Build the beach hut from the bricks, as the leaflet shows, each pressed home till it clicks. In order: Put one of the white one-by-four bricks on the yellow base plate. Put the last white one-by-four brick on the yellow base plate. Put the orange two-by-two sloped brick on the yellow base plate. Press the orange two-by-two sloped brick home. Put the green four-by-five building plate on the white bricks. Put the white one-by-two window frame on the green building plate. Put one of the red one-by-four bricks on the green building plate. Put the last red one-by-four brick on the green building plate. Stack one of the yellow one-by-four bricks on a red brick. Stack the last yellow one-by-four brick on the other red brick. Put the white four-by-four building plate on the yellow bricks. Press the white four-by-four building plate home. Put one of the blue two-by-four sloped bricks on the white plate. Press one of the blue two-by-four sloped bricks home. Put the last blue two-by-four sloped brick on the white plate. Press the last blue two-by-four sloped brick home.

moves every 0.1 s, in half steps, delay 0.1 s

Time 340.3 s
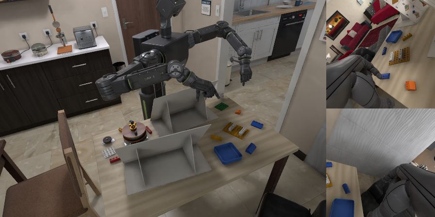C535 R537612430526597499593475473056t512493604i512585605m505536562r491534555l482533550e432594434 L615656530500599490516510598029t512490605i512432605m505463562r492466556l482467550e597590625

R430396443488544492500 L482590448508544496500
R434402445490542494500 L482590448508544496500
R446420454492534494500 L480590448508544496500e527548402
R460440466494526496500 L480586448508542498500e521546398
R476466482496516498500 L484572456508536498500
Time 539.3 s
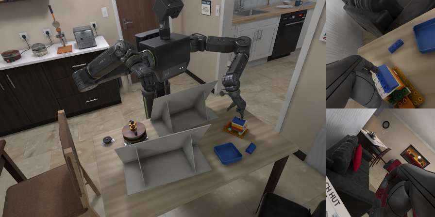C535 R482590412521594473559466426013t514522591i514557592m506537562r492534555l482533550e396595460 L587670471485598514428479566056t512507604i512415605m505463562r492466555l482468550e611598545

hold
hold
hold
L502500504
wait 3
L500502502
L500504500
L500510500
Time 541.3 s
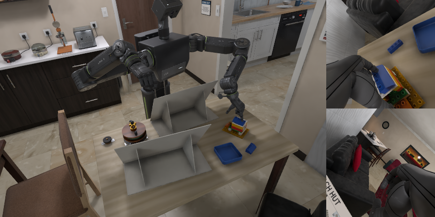C535 R481590413521594473558466426013t514521591i514557592m505537562r492534555l482533550e396595460 L587674471488599511428484567057t512507604i512412604m505463562r492466555l482468550e610601544

Re500496502 L500442504e502452502
L496450506i500499500e500458500
L496472506i499498499
hold
Li499498499
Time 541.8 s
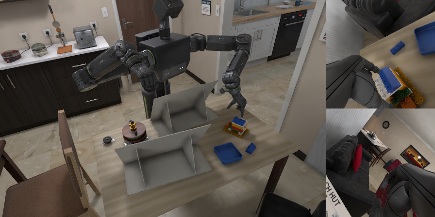C535 R481590413521594473558466426013t514522591i514557592m506537562r492534555l482533550e396595460 L587666471485598514428480566055t512507604i514417606m505463562r492466555l482468550e611595545

hold
L498500504
L486504514
L474512524
L468518528
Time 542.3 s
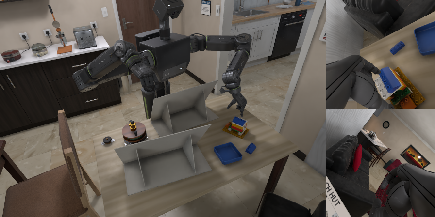C535 R482590412521594473559466426013t514522591i514557592m505537562r492534555l482533550e396595460 L587666471485598514428479566054t512508604i513418606m505463562r492466555l482468550e611595545

L472522526e500504498
L482516518e500496498
Le498494496
L496502506
hold
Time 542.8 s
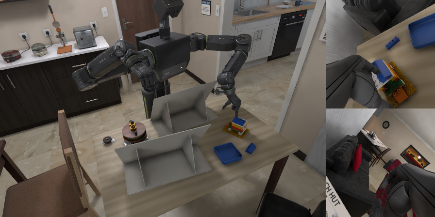C535 R482590412521594473559466426013t514522591i514557592m506537562r492534555l482533550e396594460 L582670476485598514428479566054t512508604i513418606m505463562r492466555l482468550e611595545

hold
L502502502
L504504502
L504510502
L502516502
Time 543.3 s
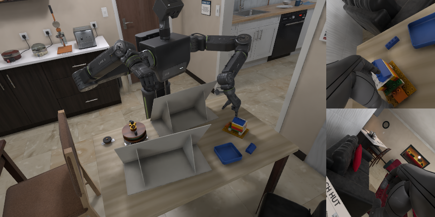C535 R482590412521594473559466426013t514522591i514557592m506537562r492534555l482533550e396595460 L582670476485598514428479566054t512508604i513418606m505463562r492466555l482468550e611595545

L502526502
L500532502
L500532504i500496499
L500534504i500494498
L502532504i501493498
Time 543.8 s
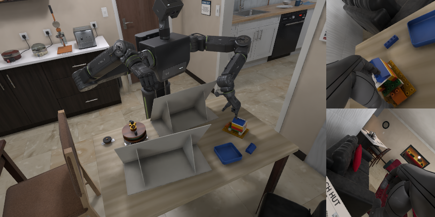C535 R481590413521594473558466426013t514521591i514557592m506537562r492534555l482533550e396595460 L582674475486598513428481567054t512508604i512419606m505463562r492466555l482468550e611598544

L504526504
L506504504i502493498e500490498
L506478502i502492498
L506454502
L500438502i501493497e502456508
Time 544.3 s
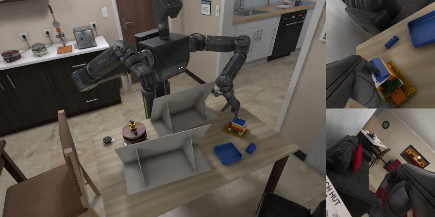C535 R481590413521594473558466426013t514522591i514557592m506537562r492534555l482533550e396595460 L582673476487598513428482567055t512508604i513416605m505463562r492466555l482468550e611597544

R496496506 L496448506i500501500e500462504
L496470506i500503501
hold
Li499499500
hold
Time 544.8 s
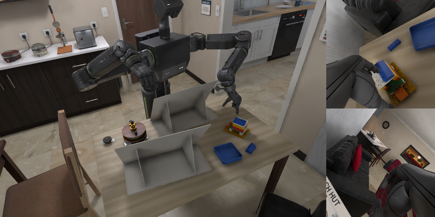C535 R481590413521594473558466426013t514521591i514557592m506537562r492534555l482533550e396595460 L582665476485598514428479566055t512507604i513416605m505463562r492466555l482468550e611591545

L500500502 B500500499
B503499490
B509498473
B516497455
B520496442
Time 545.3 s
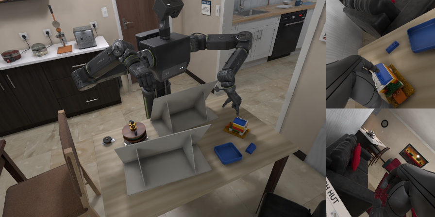C535 R478589412520594472556466425013t514521591i514557592m506537562r492534555l482533550e394595462 L580665472485598515430479569056t512507604i512414605m505463562r492466555l482468550e611591540

B522495435
B521496436
B518496445
B513497461
B506499480
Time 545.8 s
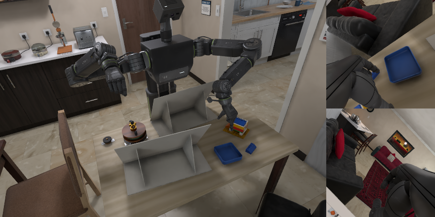C535 R452590406514594469539466414013t514522591i514557592m506537562r492534555l482533550e381595474 L565665443489598518446479582056t512507604i512414605m505463562r492466555l482468550e610591505

hold
hold
hold
hold
hold
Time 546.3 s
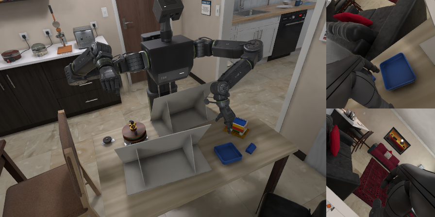C535 R448590407513594468536466413013t514522591i514557592m506537562r492534555l482533550e379595476 L562665440489598518449479584056t512507604i512414605m505463562r492466555l482468550e608591499

hold
hold
hold
L514506500498514500500
L528514496496528500500t500499500i500501500
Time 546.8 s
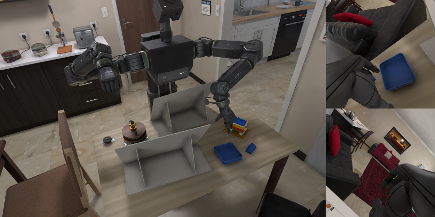C535 R448590407513594469536466413013t514522591i514557592m506537562r492534555l482533550e379595476 L562665440489598518449479583056t512507604i512414605m505463562r492466555l482468550e609591499

L542522494494538498500
L548522494492542498500
L548524494492544498500
L548524494492546500500
L548524494492546500500e516506530
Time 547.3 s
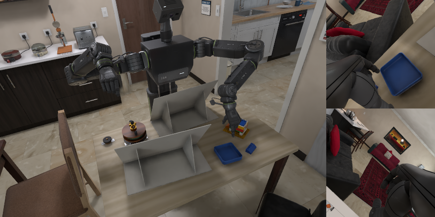C535 R448590407513594469536466413013t514522591i514557592m506537562r492534555l482533550e379595476 L570669438495599516472483594054t512506604i512415605m505463562r492466555l482468550e613593506

L548524494492544500500e516502530
L548524492492544500500e512504524
Re502498500 L548524494492544500500e510504518
L548524494492546502500
L548522494492546502500e506510514
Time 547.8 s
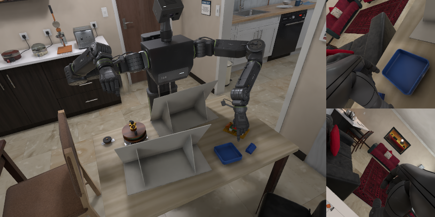C535 R448590407513594469536466413013t514522591i514557592m506537562r492534555l482533550e379594476 L580675436500599512506488599054t512506604i512415605m505463562r492466555l482468550e616594511

L548524492492546502500e506524514
L548524492492544502500
L550524492490544502500
L550522492490546502500
L548524494490546502500
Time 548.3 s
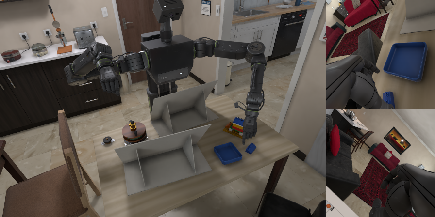C535 R448590407513594469536466413013t514522591i514557592m506537562r492534555l482533550e379594476 L590680433501600507538493592054t512506604i512415605m505463562r492466555l482468550e617599514

L546524494492546502500
L544522494492542502500
L538518494494538502500
L524512498494526502500
hold
